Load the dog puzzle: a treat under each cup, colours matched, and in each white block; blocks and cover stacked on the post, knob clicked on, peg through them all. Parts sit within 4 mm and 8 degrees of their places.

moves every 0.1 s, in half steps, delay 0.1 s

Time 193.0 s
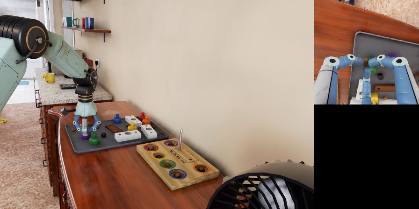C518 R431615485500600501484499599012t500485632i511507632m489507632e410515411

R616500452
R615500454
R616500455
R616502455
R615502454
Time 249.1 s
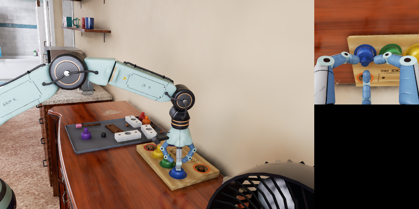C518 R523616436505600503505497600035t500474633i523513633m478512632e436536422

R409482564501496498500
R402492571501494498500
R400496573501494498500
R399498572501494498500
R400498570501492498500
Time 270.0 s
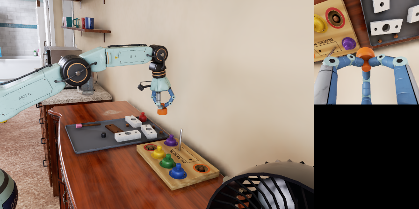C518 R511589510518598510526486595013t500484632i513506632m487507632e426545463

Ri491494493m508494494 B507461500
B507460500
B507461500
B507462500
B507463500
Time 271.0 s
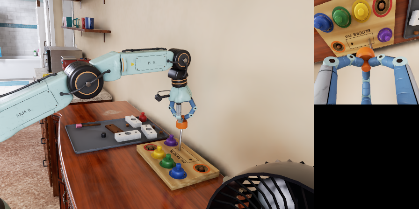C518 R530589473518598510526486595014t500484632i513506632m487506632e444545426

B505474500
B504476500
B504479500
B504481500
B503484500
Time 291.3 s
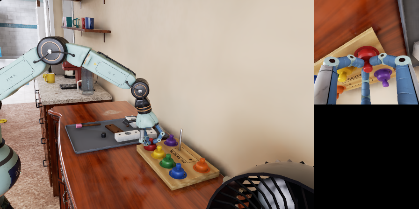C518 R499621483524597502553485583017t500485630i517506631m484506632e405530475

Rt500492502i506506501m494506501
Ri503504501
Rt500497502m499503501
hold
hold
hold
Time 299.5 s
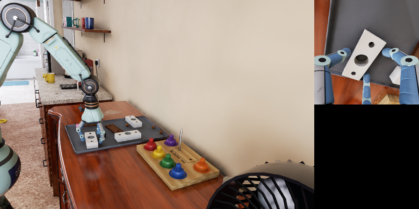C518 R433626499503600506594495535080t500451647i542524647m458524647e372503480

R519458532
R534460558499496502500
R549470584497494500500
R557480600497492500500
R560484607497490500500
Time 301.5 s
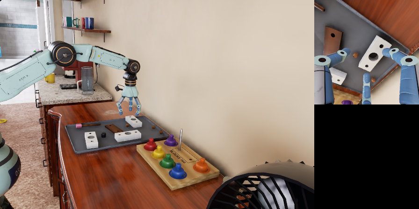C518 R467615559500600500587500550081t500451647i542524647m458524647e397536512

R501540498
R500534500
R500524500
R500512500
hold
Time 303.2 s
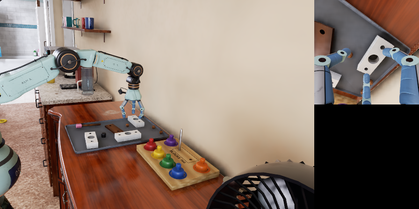C518 R471617561500600500587500550082t500451647i543524647m457525647e400543514

R502494501
Rm500499500
hold
R497502498t500506499i495497499m505497499
R491506486500498500500t500512492i490494492m511494492
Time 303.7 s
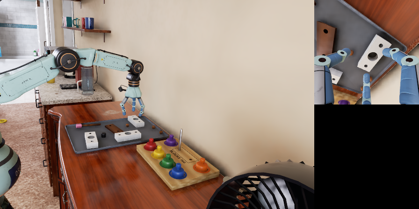C518 R472615561500600500587500550081t500451647i542524647m457524647e400543514

R487510470500496500500t500512490i490494490m510494491
R480514457500492500500t500512488i489494488m511494488
R476516452500490500500t500510492i490494492m510494492
R480512463t500507496i491495496m509495496
R486510475500496500500i498499499m502499499
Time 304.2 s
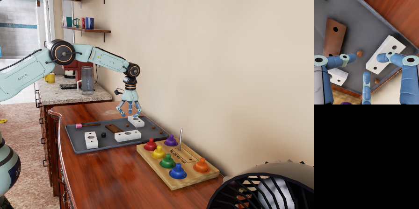C518 R467618553500600500584500554046t500469634i527515634m473515634e397533508

R495506486t500502500i497498500m503498500
Rt500503500
R500500500t500495502i496498498m504498498
Rt500502500i499499500m501499500
R499502502t500504498i497498498m503498498
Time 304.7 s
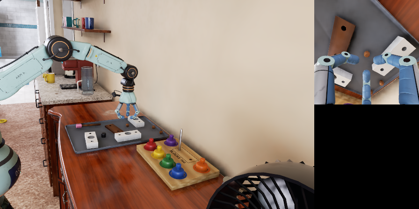C518 R466619549500600500583500556034t500473633i521512632m479512633e395530506

R500516500t500508496i494497497m506497497
R500532500t500508496i491495495m509495495
R500540500t500499501i503502502m498502502
R500538500
R500534500
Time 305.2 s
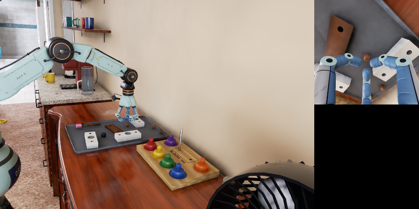C518 R466625549500600500583500556020t500480630i515509629m485509629e397532507

R500524500
R500512500
R500504500m499500500
hold
hold
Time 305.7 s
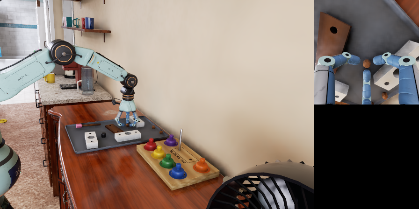C518 R466630549500600500583500556032t500476633i521512633m479512633e398534508

Rt500505500i491495500m504497500
Rt500510500
Rt500505500i495497500m505497500
Rt500503500i497498500m505498500
Rt500503500m505498500
Rt500501500i499500500m501499500
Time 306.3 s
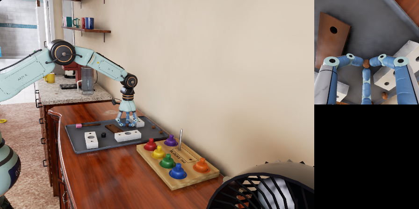C518 R466630549500600500583500556018t500483633i514508633m484509633e398534508

Rt500500499i496498498m503498498
Rt500502497i493496495m506497495
Rt500505496i491495493m509495493
Rt500503498i496497497m504497497
Ri495497497m505497497
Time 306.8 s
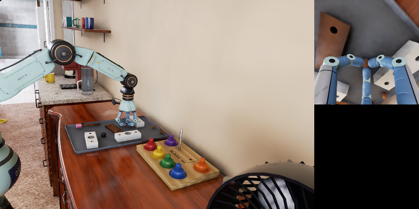C518 R466630549500600500583500556012t500484631i510506631m488507631e398534508

Rt500504498m505496497
Rt500505497i494496496m506496496
hold
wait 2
R500494500
R498482499
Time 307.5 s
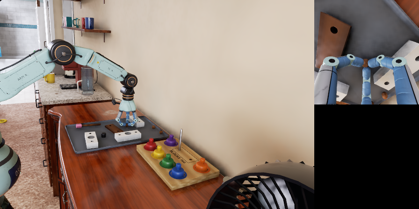C518 R466630549500600500583500556012t500484632i510506631m488507631e398534508

R491470486500498500500
R475462464500496500500
R457464438499488502500
R441472416496476502500
R432480401495468504500
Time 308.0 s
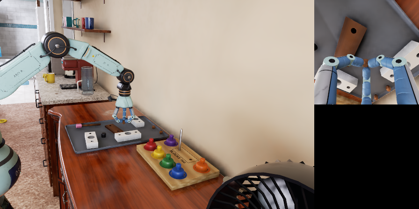C518 R460623542500600500580500560012t500484632i510506631m488507631e392525502

R428484396495462504500
R426486395496460505500
R426486395495458506500
R432488401495464506500
R442492417496474505500
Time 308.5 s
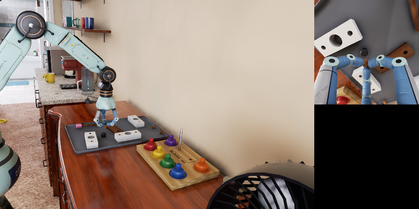C518 R441619514498600496555504584012t500484632i510506631m488507631e377507488

R455500436496482502500
R473510460
R486514479499496502500
hold
hold
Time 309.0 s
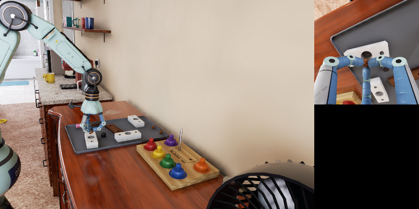C518 R430619498498600494542506591012t500484632i510506631m488507631e369502481

hold
Rm505495496
R500510497
R496526492
R496534489
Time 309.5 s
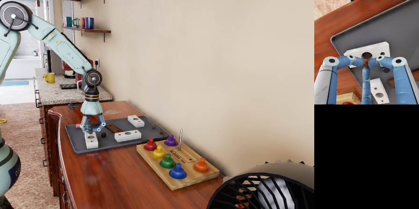C518 R430620498497600494542507591012t500484632i510506631m488507631e370502482

R494532491
R496520495
R500508497
hold
hold
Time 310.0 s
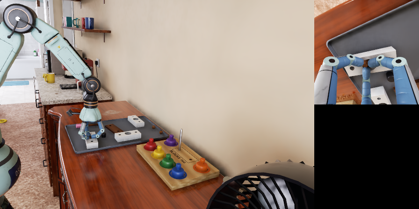C518 R429627496497600494542507591012t500484632i510506631m488507631e373504482

Rt500506496i495495496
Rt500503498i498497498m503497498
Rt500500501i499500500m500499500
Rt500498500i502501500m498501500
Rt500496500i503503500m497503500
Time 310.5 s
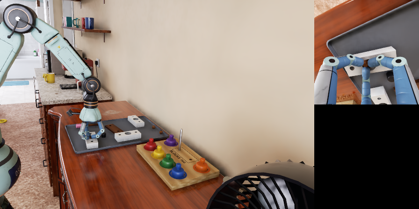C518 R429627496497600494542507591012t500484632i510506632m487506631e373504482

Ri506503500
Ri505503501m497502501
hold
Rt500500501m499501501
Rm499501501
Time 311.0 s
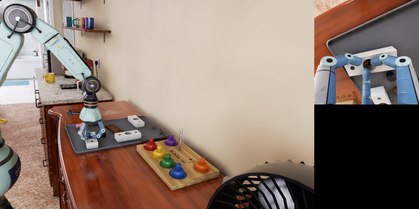C518 R429627496497600494542507591022t500480632i516509632m484509632e373504482

hold
hold
R500498500m498501501
R500496500
R500492500m499501500
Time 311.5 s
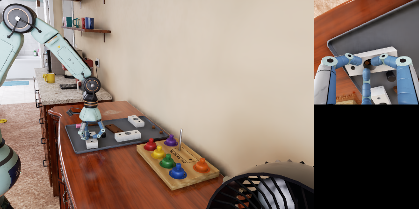C518 R429627496497600494542507591023t500480633i516509632m483510633e373504482

hold
R500496500
Ri501500500
hold
hold
R502488501t500496500i504502500m497502500
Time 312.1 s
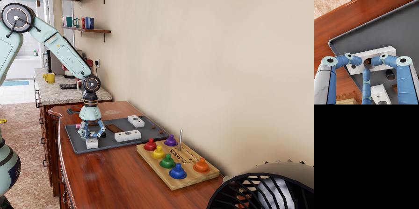C518 R429625496497600494542507591024t500480633i517509632m482510632e372503482

R506476505
R527472520500504500500
R552474537501508498500
R576484555502514494500
R592494567504520491500
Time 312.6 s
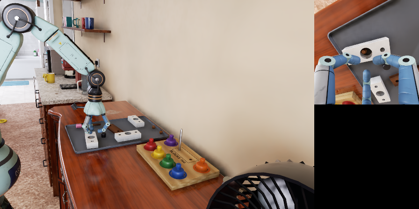C518 R435620500497600494544506589031t500476633i521511632m480512633e373504483

R597498570507524490500
R600498573508528489500
R603498572508532489500
R602498571510532487500
R602498574511532488500
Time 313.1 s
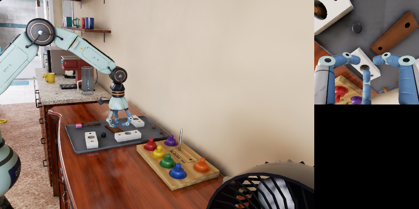C518 R462618520505600499564497576031t500476633i521511632m479512633e388516491

R602498574511532488500
R602500571511530488500
R598500569510526490500
R588502563509520492500
R573506552508514493500
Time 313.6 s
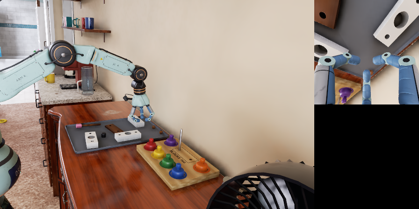C518 R489617539514599506582485555031t500476633i521511632m479512633e404538501

R549512534505508496500
R528518519
R512512507501502498500
R503504502
hold
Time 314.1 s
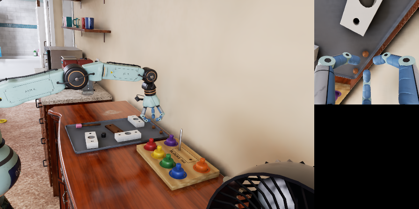C518 R501620548517598508586482548031t500476633i521511632m479512633e412560506

hold
R504516501
R506532502
R504538501
R503536500
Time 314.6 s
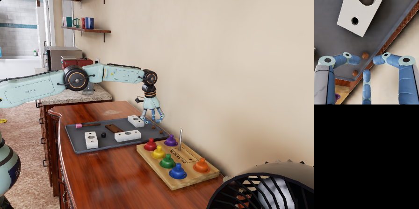C518 R502623548517598508586481548031t500476633i521511632m479512633e412562507

R500530500
R500524500
R500512500
hold
R500500500
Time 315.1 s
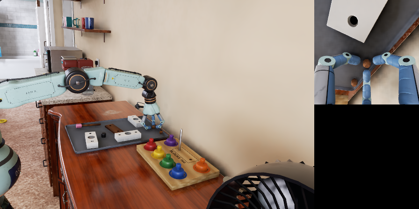C518 R502630548517598508586481548031t500476633i521511632m479512633e413564507

hold
Rt500506500i495498500m504497500
R499498502i491496500
R499496502t500506500i496498500m504497500
Rt500504500i496497500m504498500
Rt500503500i497498500m504498500
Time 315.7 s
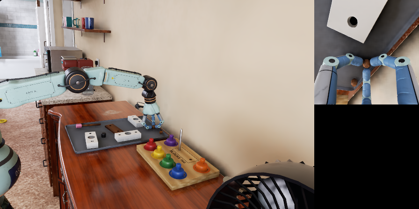C518 R502630548517598508586481548020t500483633i515509632m483509633e413563507

Rt500499499i498499499m501499499
Rt500502498i495497497m505497497
Rt500501499i498499499m502499499
R500498500t500504499i496498498m504498498
R500490500i496498498m504498498
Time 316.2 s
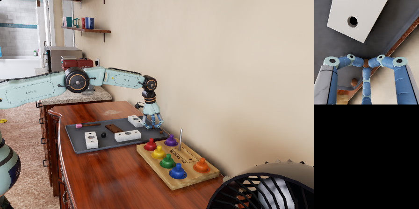C518 R502630548517598508586481548013t500485632i511506631m487507631e413563507

R496480502t500504498i495497497m505497497
R480466513500504500500t500504497i494497496m506496496
R458458526499512504500t500505497i494496496m507496496
R433460542499532514500i493496495
R416468552500548520500t500506496i492495495m508495495
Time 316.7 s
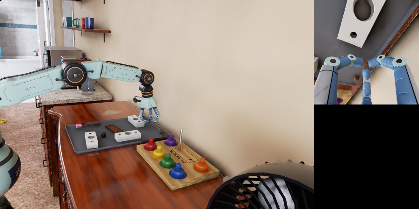C518 R495622552515599507590483541012t500485632i511507632m487507632e410556508

R417480550498548519500
R430488543496538515500
R451500528497524510500
R472508517i493496495m507496495
R487508508500502503500t500505497
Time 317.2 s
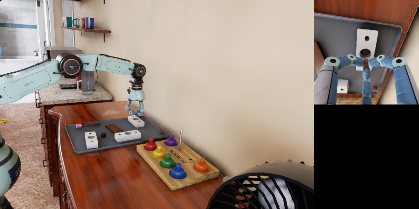C518 R477619563504600502600496509012t500485632i511506632m487507632e403549515

R496504502
Ri494497496
Rm506497496
R500502500t500504497
R496516502
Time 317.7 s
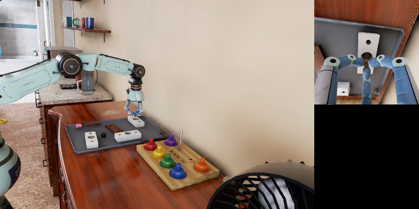C518 R476620564503600502600497508012t500485632i511506632m487507632e402548515

R492530504
R492532504
R493524502
R494512501
R497504500
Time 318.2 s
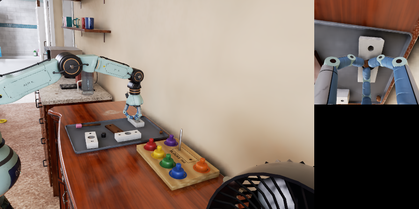C518 R474626565503600502600497508012t500486632i511507632m488507632e402548516

R500502500t500504498i493496495m507496495
Rt500505498
Rt500504498i494497496m506496496
Rt500501500i498499499m502499499
Rt500499500i501500500m499500500
